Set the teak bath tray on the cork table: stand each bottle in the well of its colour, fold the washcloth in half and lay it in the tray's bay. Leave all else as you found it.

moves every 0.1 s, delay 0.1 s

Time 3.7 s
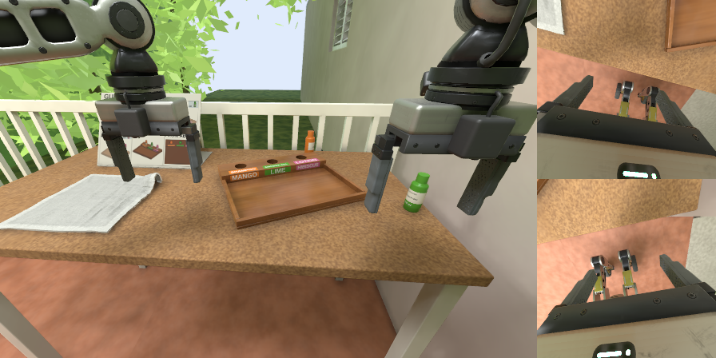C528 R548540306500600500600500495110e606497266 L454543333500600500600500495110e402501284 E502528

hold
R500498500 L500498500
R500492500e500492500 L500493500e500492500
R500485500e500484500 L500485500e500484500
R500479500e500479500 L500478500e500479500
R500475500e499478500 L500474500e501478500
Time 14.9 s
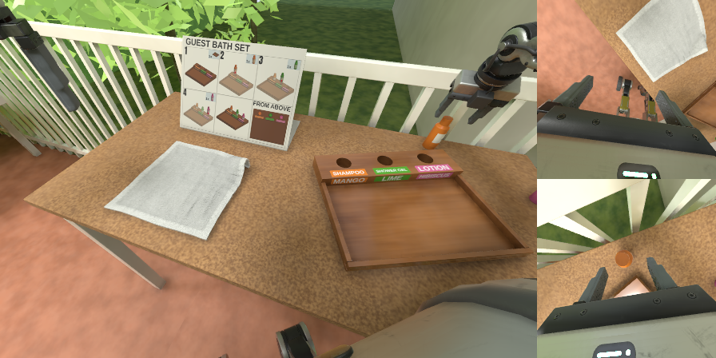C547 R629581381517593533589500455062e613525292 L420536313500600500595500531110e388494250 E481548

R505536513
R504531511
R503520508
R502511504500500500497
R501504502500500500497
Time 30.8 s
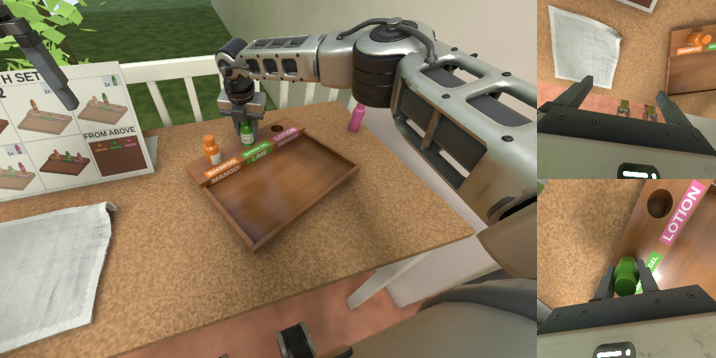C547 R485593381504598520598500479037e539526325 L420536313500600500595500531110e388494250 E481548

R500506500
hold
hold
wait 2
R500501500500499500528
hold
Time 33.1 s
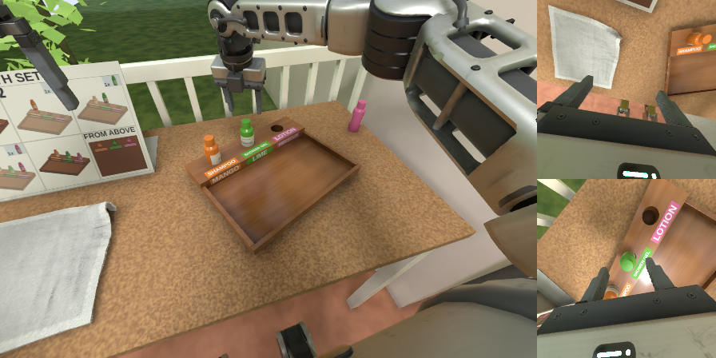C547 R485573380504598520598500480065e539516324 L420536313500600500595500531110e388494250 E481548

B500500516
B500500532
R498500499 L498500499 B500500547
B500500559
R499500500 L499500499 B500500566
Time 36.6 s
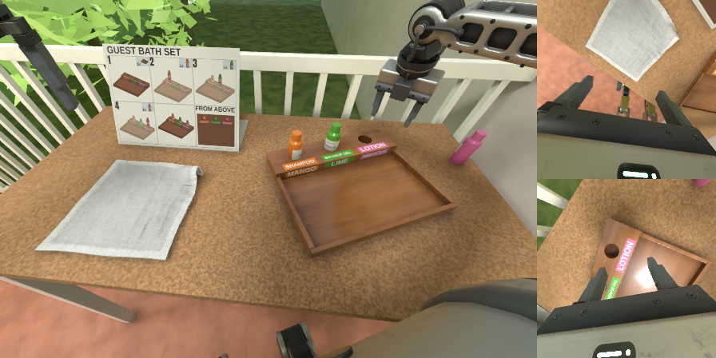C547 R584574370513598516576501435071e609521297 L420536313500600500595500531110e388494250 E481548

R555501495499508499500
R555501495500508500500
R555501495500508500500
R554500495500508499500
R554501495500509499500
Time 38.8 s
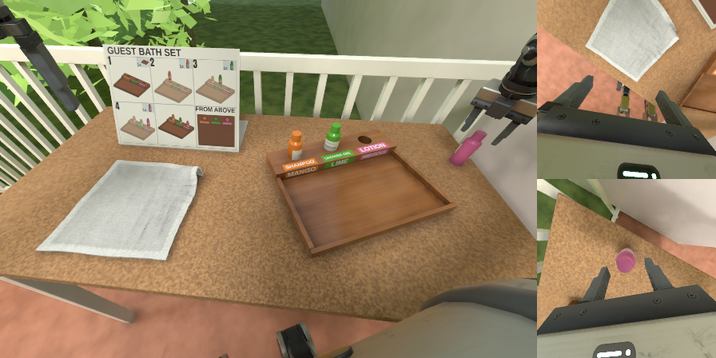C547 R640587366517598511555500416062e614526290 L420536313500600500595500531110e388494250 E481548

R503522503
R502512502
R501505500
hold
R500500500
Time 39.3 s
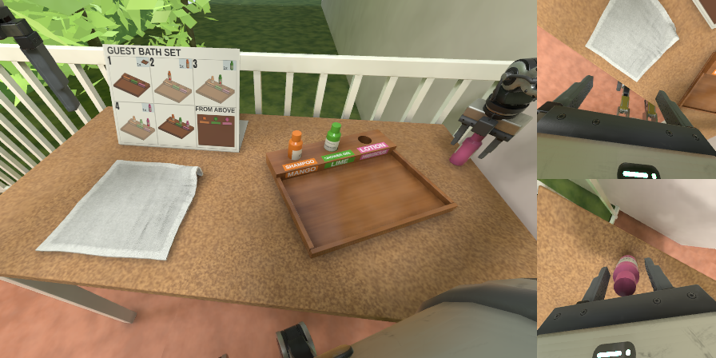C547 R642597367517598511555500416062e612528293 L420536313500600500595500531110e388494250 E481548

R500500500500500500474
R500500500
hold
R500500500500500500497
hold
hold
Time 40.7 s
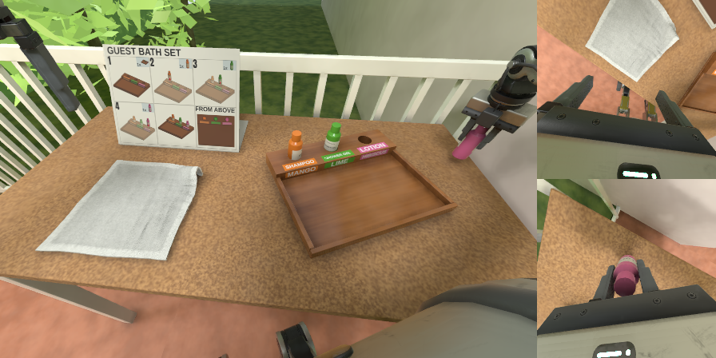C547 R639590368517598512555500416036e613527292 L420536313500600500595500531110e388494250 E481548

R461477509
R456483510
R453491511e491491512
R451497511
R450500511
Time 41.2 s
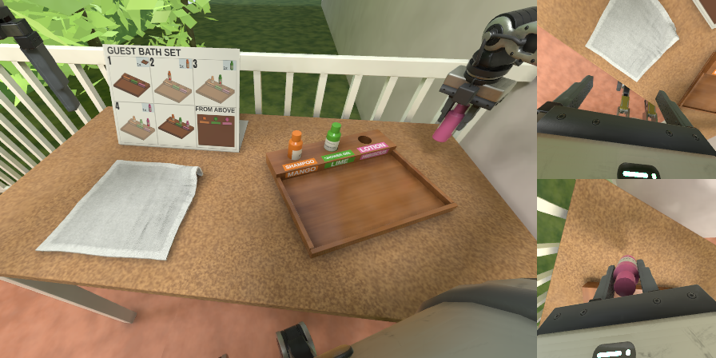C547 R616579373518598511555500416036e610522296 L420536313500600500595500531110e388494250 E481548

R450503510
R450504511
R451504511
R457504509
R465503507
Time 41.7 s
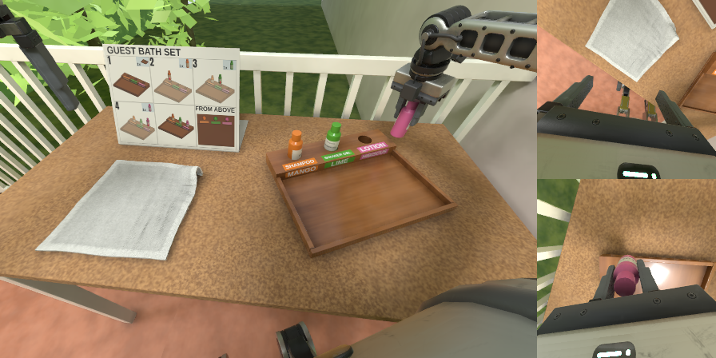C547 R592580379518598511555500416036e603520304 L420536313500600500595500531110e388494250 E481548

R476502505
R486501504
hold
R499500500
hold
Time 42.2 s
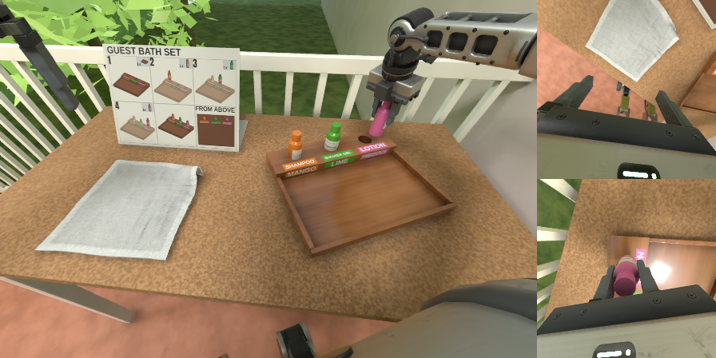C547 R580581382517598511555500416036e597520309 L420536313500600500595500531110e388494250 E481548

hold
hold
R497501501
R493502502
R489506502e493498505
R488509502e493500505
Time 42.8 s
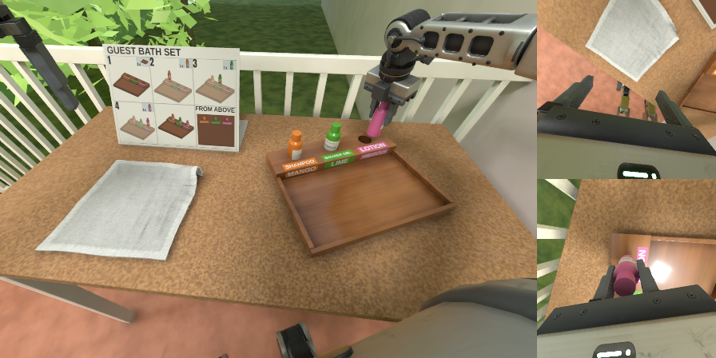C547 R578582382517598511555500416036e596520309 L420536313500600500595500531110e388494250 E481548

R492512502e495501503
R497515501
R499515500
R500515500
R500514500
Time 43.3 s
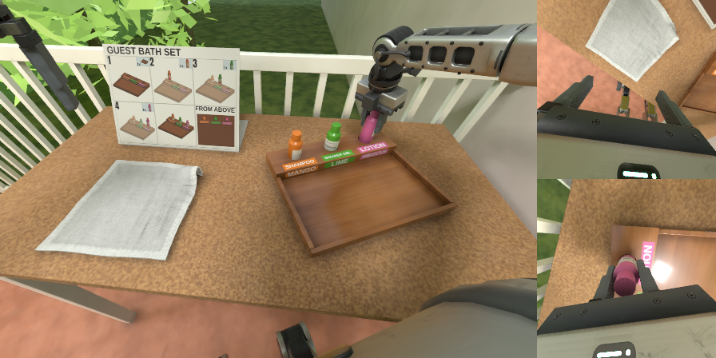C547 R575590383517598511555500416036e594521312 L420536313500600500595500531110e388494250 E481548

R500513500
R500509500
R500505500
R500502500
hold
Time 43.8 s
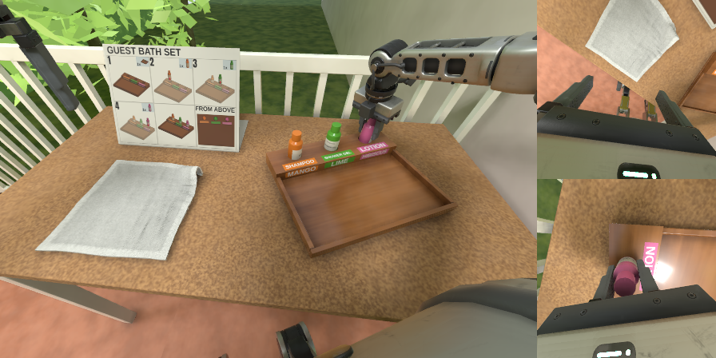C547 R575595383517598511555500416036e593523312 L420536313500600500595500531110e388494250 E481548

hold
R500500500500500500528 L499502501500502500500
L498504502500504500492
R500495500 L495508503500508500500
R499488499 L493512505500513500490
R494479497500501500500 L490516506500516500500
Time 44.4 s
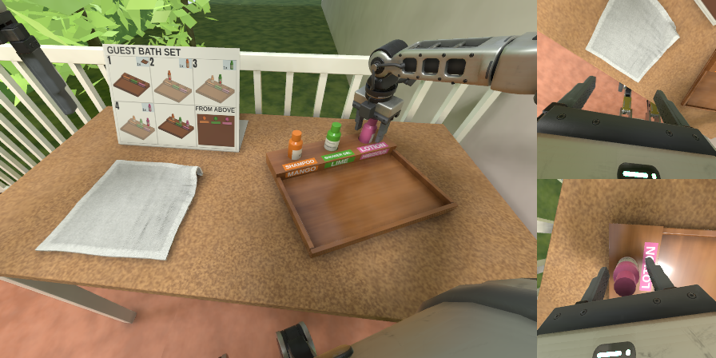C547 R575594383517598511555500416064e593523312 L419538314500600500597500525102e388495250 E481548

R488473495500502501496 L489518507500518500492
R476472490499503501500 L489518507500519500500
R466475485499505501495 L489518508500519500492
R457479482499507501500 L488519508500519500500
R453482480499508502496 L488519507500519500493e498508502
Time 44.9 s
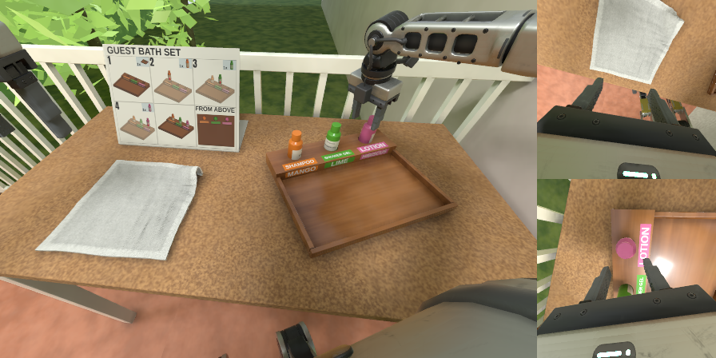C547 R565581378517598510551500414057e593518312 L413547318500600500600500492078e386502252 E481548

R450485478498508502500e483486507 L489518507501519500500
R450486478498507502497 L490518507501519500494
R450489479499507502500 L489519508500519500500
R450493479499508503497 L488519508500519500493
R449497478499508503500 L489518508500519500500
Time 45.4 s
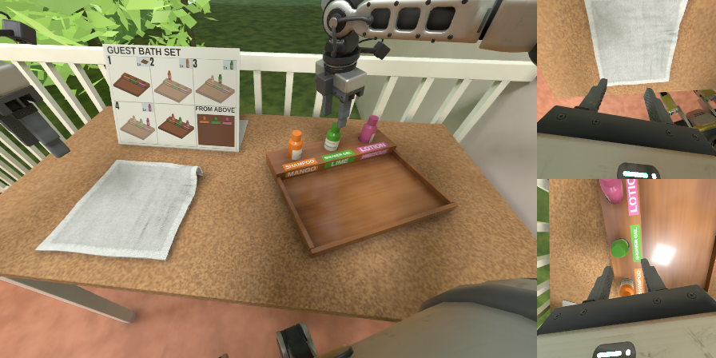C547 R539573368514599506538500408050e584512316 L407557322500600500590500457065e384507254 E481548

R449500478499508502497 L489518507500519500494
R448502478499508503500 L489518507500519500500
R448504478499508503497e468496508 L489518508501519501493
R448504478499508503500e465496507 L489518508501519500500
R448503478500507502497e463498506 L489519507500519500494
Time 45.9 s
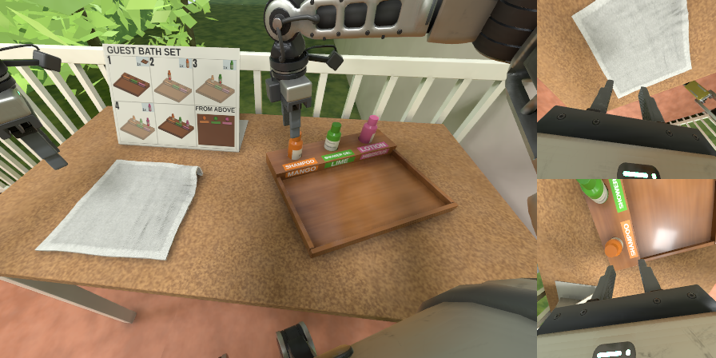C547 R511573356510599503524500403041e568510321 L401567326500600500570500428045e384513256 E481548

R448503478500507502500e462499504 L489519507500519500500
R449504478499508503500 L489518508500519500497
R449507479499508503500 L488518507500519500500
R450510479500508503500 L489518508501519500500e503506507
R451515480500508503500 L489519508501519500500
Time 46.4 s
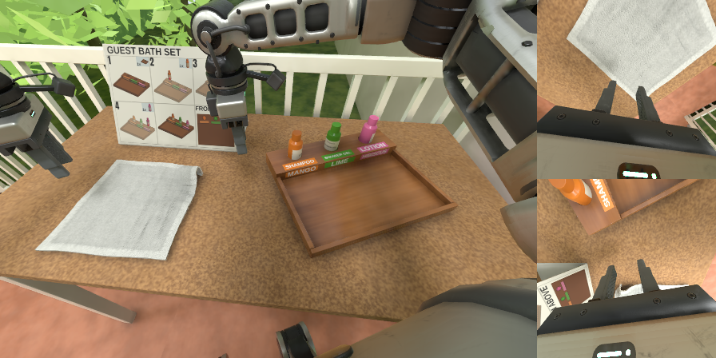C547 R482575344507600500509500400038e547510323 L395577330501600500540499408036e385518259 E481548

R453520480500507503497 L489518507500519501500
R454523481500507503500 L489519507500519501500
R454524481500507503500 L489518507500519500500
R459522483500507502500 L490516507500517500500
R466518486501506502500 L492514506500514500500
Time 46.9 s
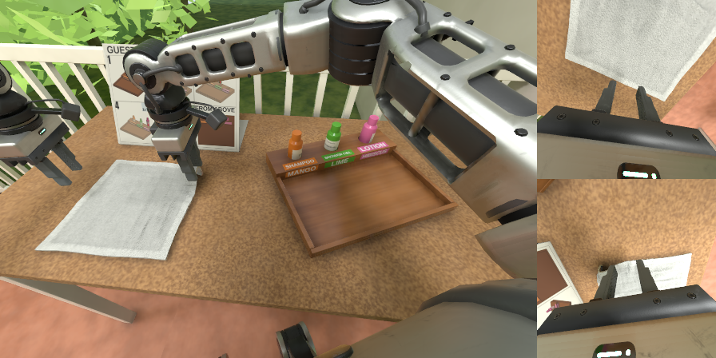C547 R456586334502600499495500400035e525517320 L389587334500600500505500400036e387523263 E481548

R478512491501504502500 L495509504501510500500
R487507495 L497505502501506500500
R494503497 L498502501
R498501499500500500500
hold
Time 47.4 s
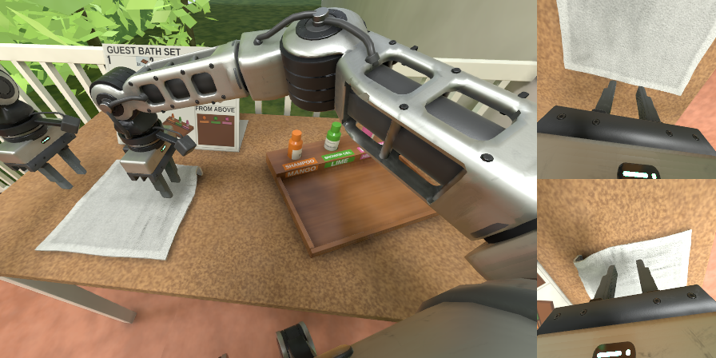C547 R445592329500600500489500401035e515522316 L386592336500600500489500401036e388527265 E481548

hold
R501504500 L500503499
R502508500 L500508499
R503515498 L501516499
R503521497 L501522499500501500500
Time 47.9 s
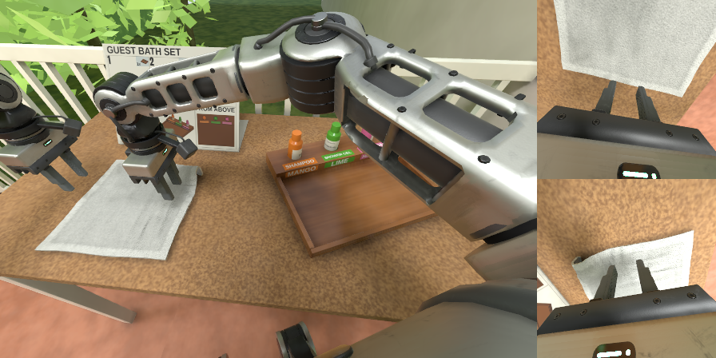C547 R446594329500600500489500401035e515523317 L386594336500600500489500401036e388527265 E481548

R503524498500501500500 L501524498
R502523499 L501522498
R501519499 L501518499e502505503
R500514499 L500514500
R500508500 L500508501
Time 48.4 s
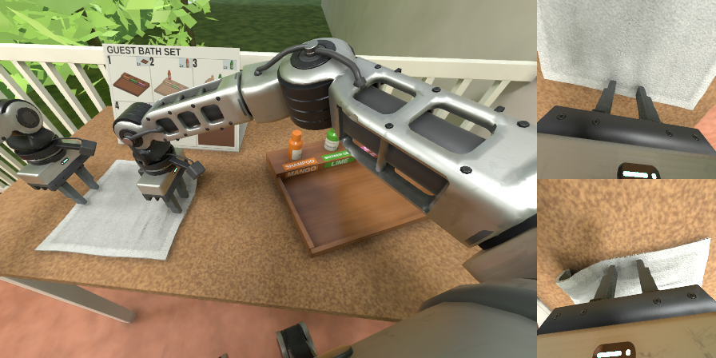C547 R447606328500600500488500401035e515530317 L387606335500600500488500401036e389533265 E481548

R500504500 L501505500
R500502500 L501502500500500500497
R500502500
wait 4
R501502500500500500496 L501502500500500500497
R501503500500500500490 L501502500500500500490
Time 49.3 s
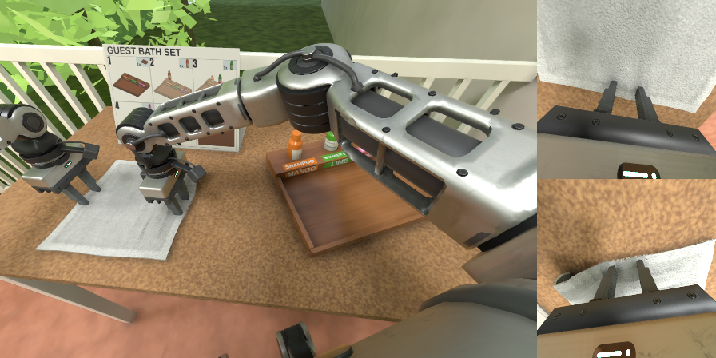C547 R447607328500600500488500401035e514530317 L387607335500600500488500401033e389533266 E481548

R502503500 L502502500500500500495
R502502500500500500490 L502502500500500500493
R502502500499500500490 L502502500499500499490
R502503500499500499494 L502502500499500499492
R503503500500500499500
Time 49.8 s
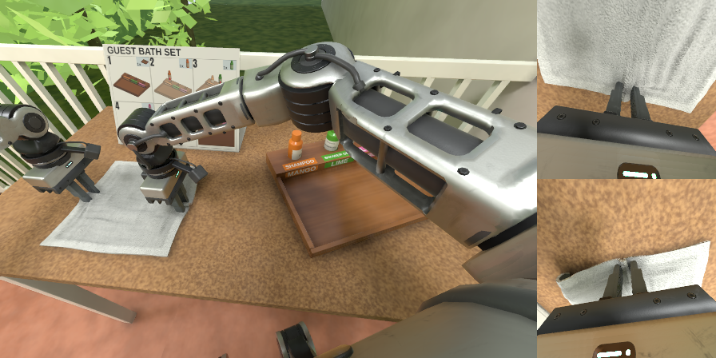C547 R447607328499600500488500401009e515530317 L388607335500600500488500401008e389533266 E481548

R503503500500500500495 L502502499500500500495
hold
R503502500 L502502499
hold
hold
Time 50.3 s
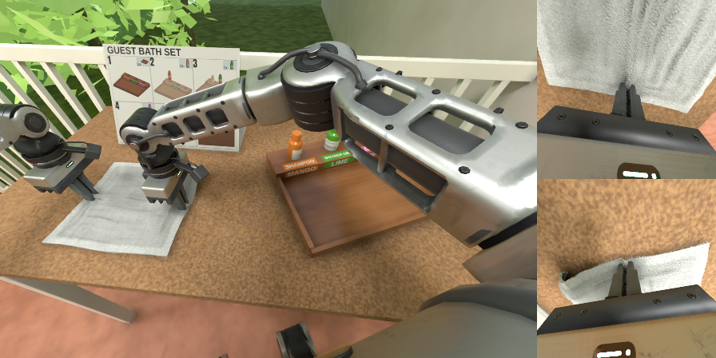C547 R448607328499600500488500401004e516530318 L388607335500600500488500401003e389533266 E481548

hold
R503498500500500499505 L503498499500500499505
R504493499 L504492499
R504482500500499499500 L504481499
R504471500e505480502 L504471498
R507463500500499500500e511473503 L505463497500499500500
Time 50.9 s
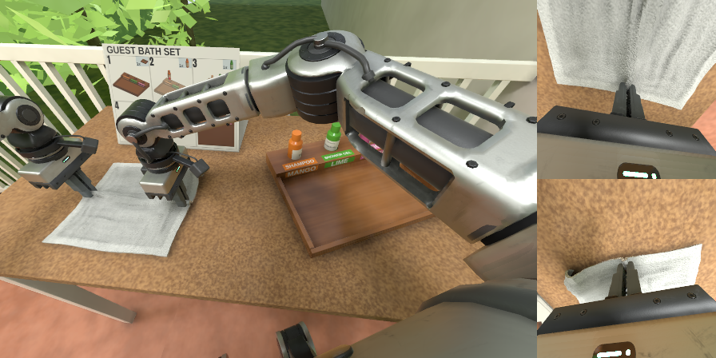C547 R449602328500600500489500401004e517527318 L389602335500600500488501401004e388531264 E481548

R510459499500498500500 L508459496499498500500
R514458499500497500500 L513458494499497500500
R518459499500497500500 L518459492500496500500
R523460499499496500500 L522460490500496500500e497478491
R526462499499495499500 L525462489499495500500e500477494
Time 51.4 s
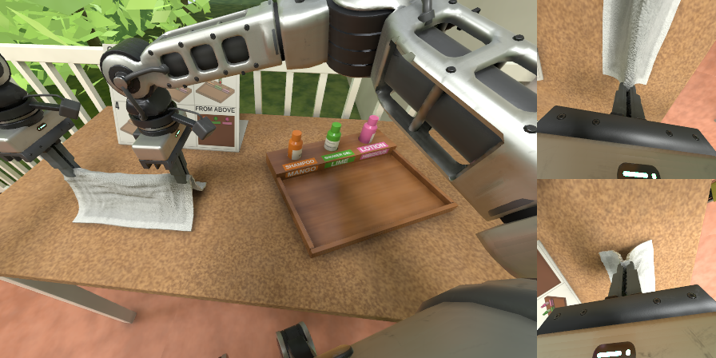C547 R456580327499600500493500400004e526513320 L396580332500600501493501400004e386521261 E481548

R524466499500495499500 L524466489499495500500
R520471499500496500500 L521472491500496500500
R514480499 L514480494
R509488500500499499500 L509488496500498500500
R504495500500499499500 L504495499
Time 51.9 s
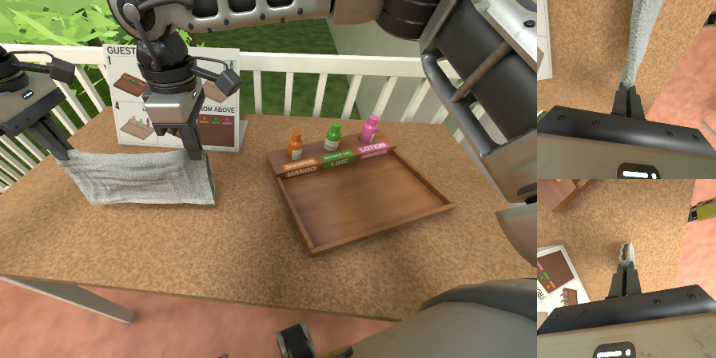C547 R467564327500600500499500400004e539504320 L407564327500600500500500400004e385512258 E481548

hold
L500500500
hold
B500500499
B500500492
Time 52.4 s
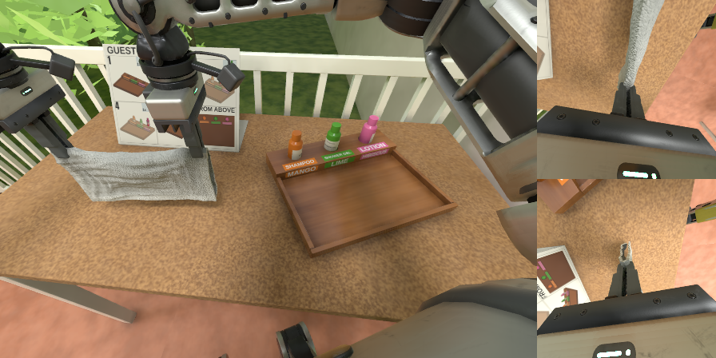C547 R468564326500600500500500400004e539503320 L407564326500600500500500400004e385512258 E481548

B500500478
R501500501 L501500501 B500500462
B500500448
L501500501 B500500437
R501500500 B500500432
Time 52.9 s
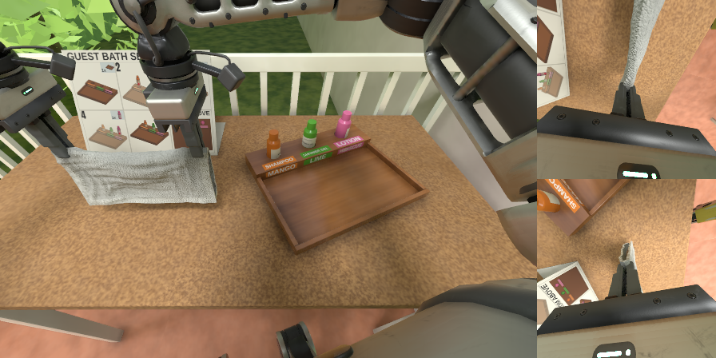C547 R468564327500600500500500400004e537504321 L407564327500600500500500400004e385512255 E481548

L501500500500501500500 B500500432
B500500437
L500500500 B500500445
B500500458
B500500474
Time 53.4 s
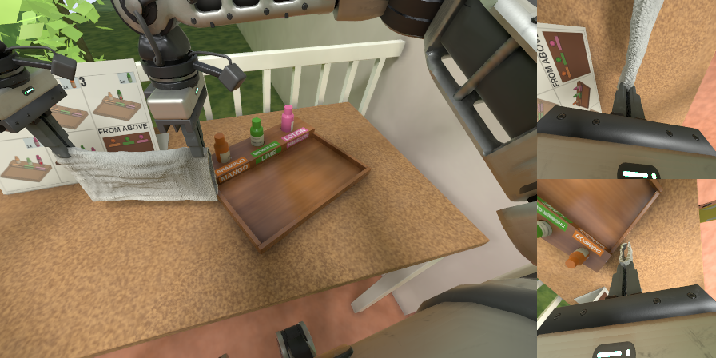C547 R468564327500600500500500400004e538504321 L408564327500600500500500400004e385512256 E481548

R499500499 L498500499 B500500490
R498500499 L498500498
hold
hold
hold
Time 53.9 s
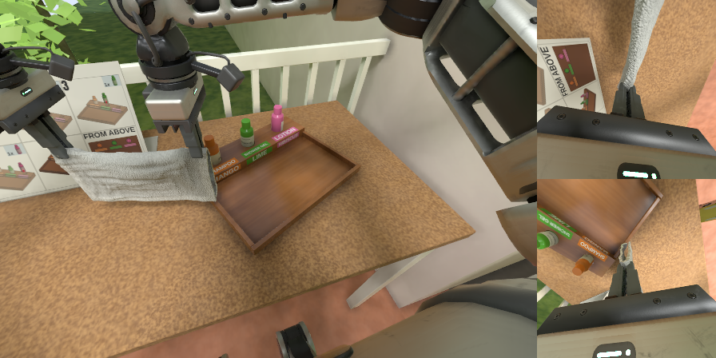C547 R467564326500600500500500400004e539504320 L407564326500600500500500400004e385512258 E481548

R500500500 L500500500
R500500500 L500500500
R504500504500499500500 L504500501500499500500
R509500509500498500500 L509500503500497500500
R517500518500495500500 L518500506500495500500
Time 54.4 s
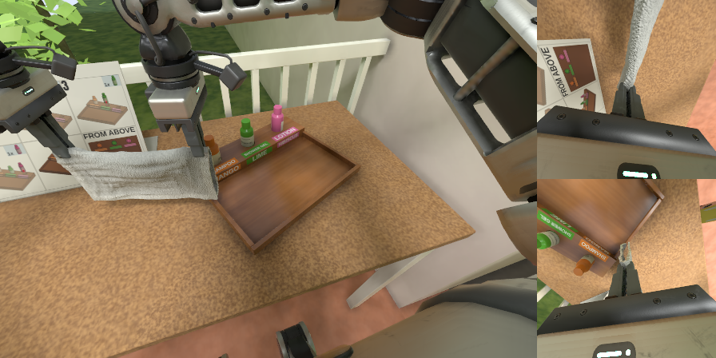C547 R469564328500600500502500400004e540504321 L408564327500600500501500400004e386512258 E481548

R525500526500491500500 L526500508500492500500
R531501534500489500500 L534500510500489500500
R535501538500488500500 L538500512500488500500
R536501540500487500500 L541501513500487499500e522494522
R536500540500487500500 L543501514500486499500
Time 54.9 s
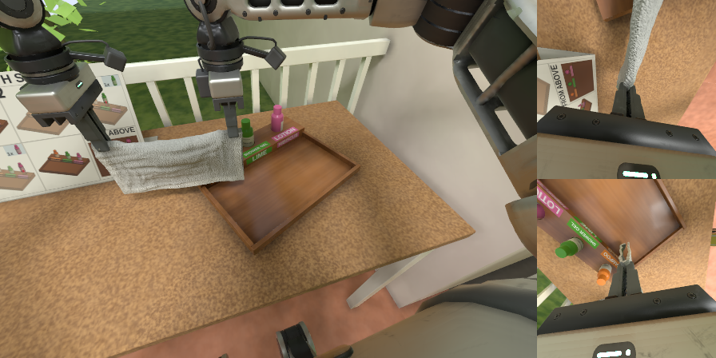C547 R484564344500600500520500402004e551507323 L425564332500600500519500402004e392511266 E481548

R536500540501486500500 L544500514500486500500
R535501541501486500500 L545500514500486500500
R534501541500486500500 L547500514500486500500
R534500541500485499500 L547501514500486500500e536497521
R533501540500486499500 L546502514500486500500e538498519
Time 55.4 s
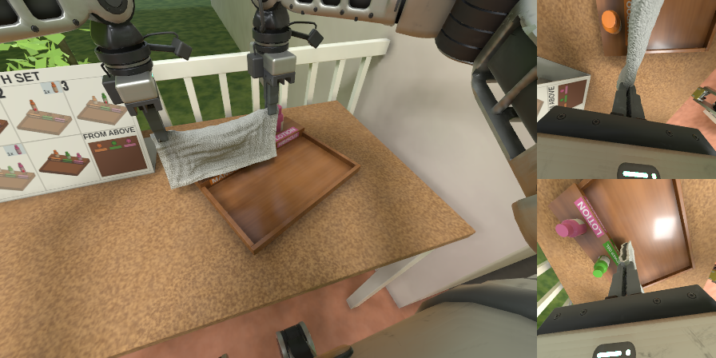C547 R505565368500600500546500411004e562512323 L452565340500600499546500411004e412509280 E481548

R531502537501487500500 L544502515501487500500e538501517
R526505532501488500500 L539505513501489499500e534504514
R521508526501490500500 L532508511501491499500
R514512516501493500500 L523512506501493500500
R511514508501496501500 L516515501501496501500
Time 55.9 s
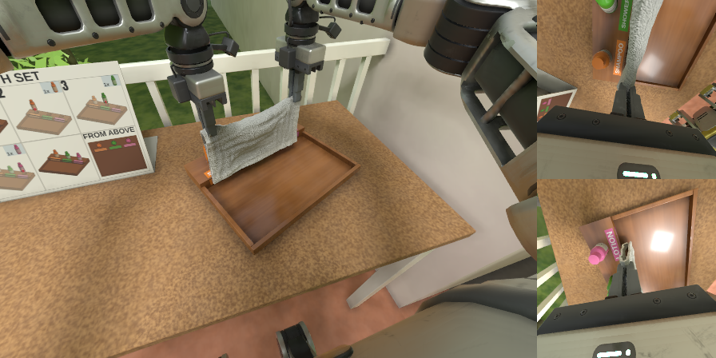C547 R518567383500600500561500421004e560515324 L471567346500600500561500421004e427510286 E481548

R511516498502498502500 L512516494502498502500
R511515490504499503500 L512515489504499503500
R514515484506499504500 L513514484505499504500
R516514481507500506500e546502486 L515514481506500505500
R518516479507500507500e547504482 L517516479508500507500
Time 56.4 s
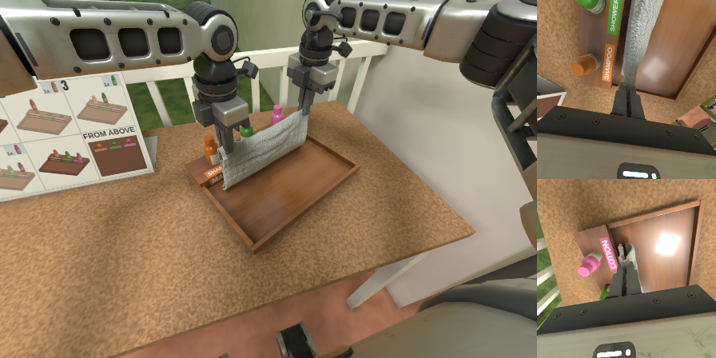C547 R525576379495600508563509423004e573519322 L478576340495600507563509423004e429512287 E481548

R517518478508500508500e545506479 L518518478509500508500
R517521479509500508500e544511476 L517520479510500508500e516492501
R517522480510499509500 L516522480510500508500e521493502
R516524481510499509500 L516524481510499509500
R515525482510500509500 L515525482510499509500
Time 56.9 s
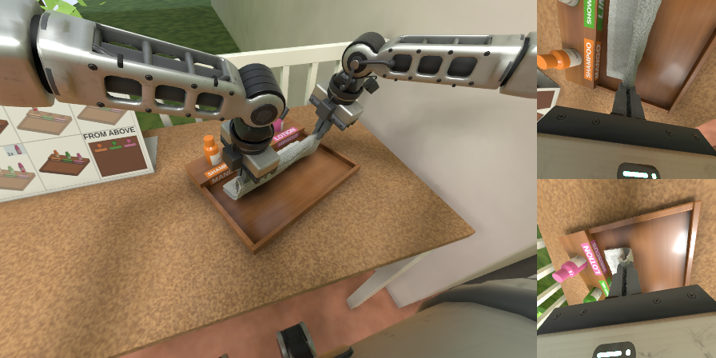C547 R534587368480595524561531427004e597523310 L487587329480595524560531427004e435508287 E481548

R514526483510500509500 L514526483510500509500
R513526484510500509500 L513526484510500508500e527519505
R512523486509500508500 L512523486509500507500e521525505
R510519488508500506500 L510520488508500506500e518526504
R507514491506500504500 L507514492506500505500e513520502
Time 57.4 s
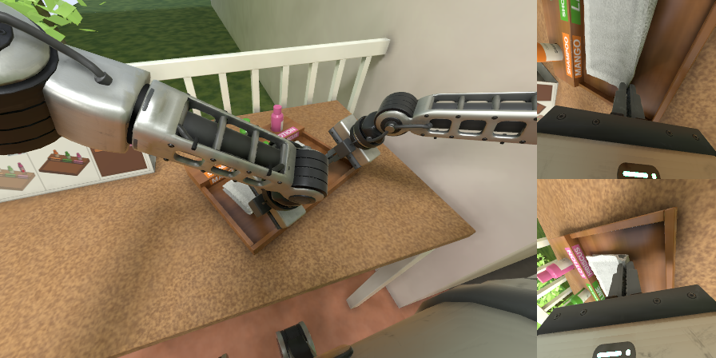C547 R541600359467585540554552434004e611530294 L494600320467585540554552434003e450515289 E481548

R504508495503500503500 L504508495504500503500e508514501
R502504498501500502500 L502503498e502509501
L501501499e500504501
L500500500500500501500e501500500
hold
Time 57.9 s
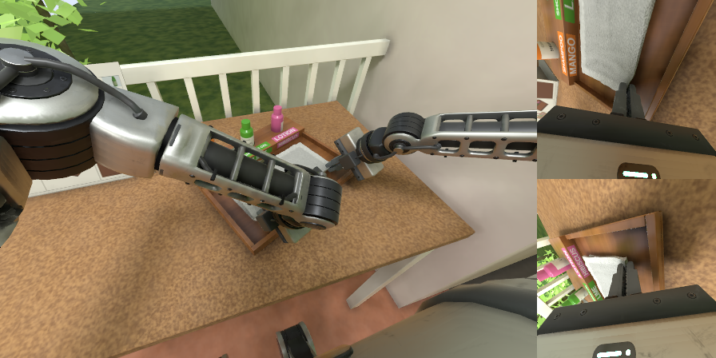C547 R543604357463582544552557437004e614532290 L496604318464582544552557437003e453523290 E481548

L500500500
hold
hold
R500500500500500500516 L500500500500500500516
hold
hold
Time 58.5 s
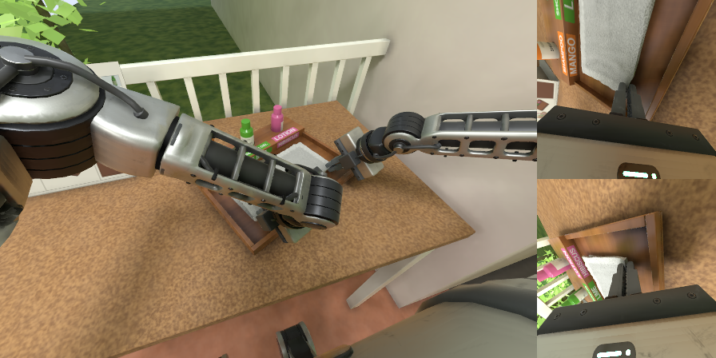C547 R543603357464582544552557436010e614532290 L496603318463582544552557437018e453522290 E481548

hold
hold
R502499499 L501499498e499502500
R504497497 L503497496e495508501
R505492494500500499500 L505492494499500499500e494508501
R506486494498500498500 L505487492498500498500e491506501
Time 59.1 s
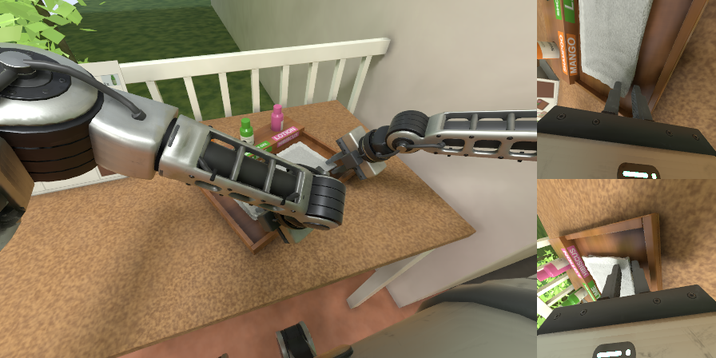C547 R544602356464582544552557437020e615532289 L497602317464582544552557436019e453523290 E481548

R507480495496500497500 L503480492496500497500e486502501
R506475497495500496505 L502475493495500496505e485494500
R505474499494500495500e499494501 L500474495495500495500e485491500
R504476501494500495509e497493505 L498476497495500496508e484490499
R502478504495500496500 L496479499495500496500
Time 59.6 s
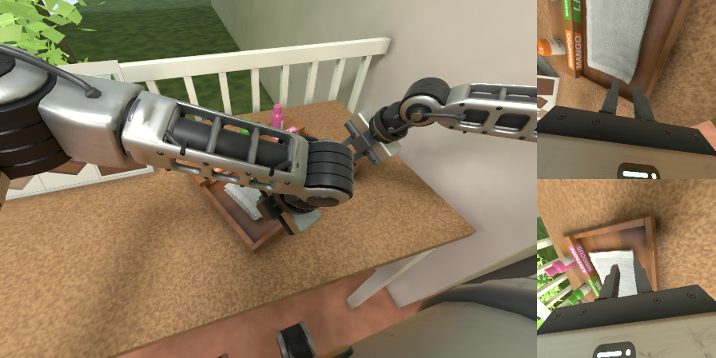C547 R547589354470588536556547432033e616529287 L497589314470588537556547432032e444522291 E481548

R501482505496500496509 L495481499495500496509
R501482506496500496500 L495481500495499496500
R501482505495500496509 L494482500495500496509
R501481505495500496500 L494482500496500497500
R501482505496500496509 L494482500496500497509
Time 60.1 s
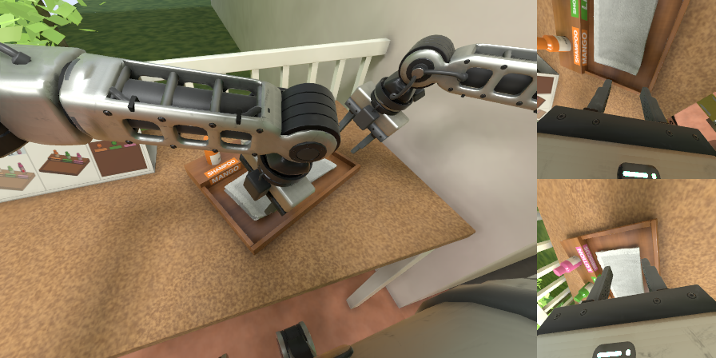C547 R548580357476593529559538428051e614527291 L495580313477593529559537428050e438519290 E481548

R501482506496500496500 L495482500495500496500
R501482506496500496507 L495482501496500496508
R500483505496500497500 L495483501496500497500
R501486504497500497503 L496486500496500498500
R501491503498500498500 L497491500498500498500
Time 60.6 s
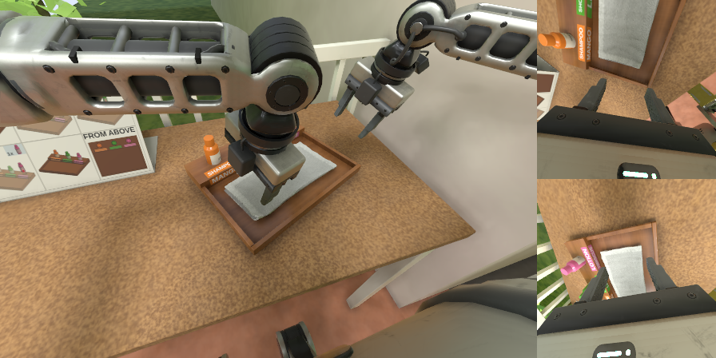C547 R548570359482596521561528426070e610524297 L492570313482596522561528426067e431516288 E481548

R500495502499500499500 L498495500499500499500
hold
L500500500500500500503
R500500500
hold
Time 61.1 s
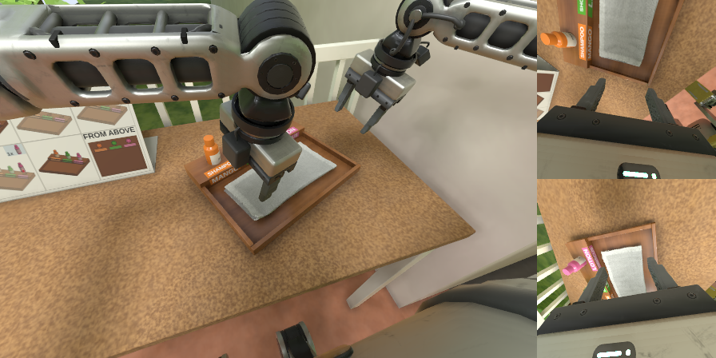C547 R548568360484597520561526426070e608523298 L492568313484597520561526425070e430515288 E481548

hold
hold
hold
hold
hold
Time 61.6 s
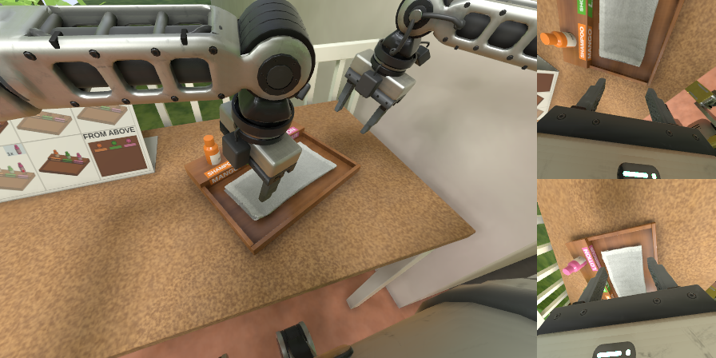C547 R548568360484597520562526426070e608523298 L491568313484597520561526425070e430515288 E481548

hold
hold
hold
hold
hold
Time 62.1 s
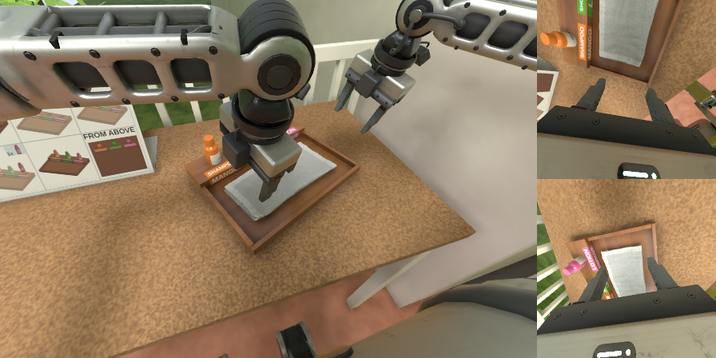C547 R548568360484597520562526426070e608523298 L491568313484597520561526425070e430515288 E481548

done
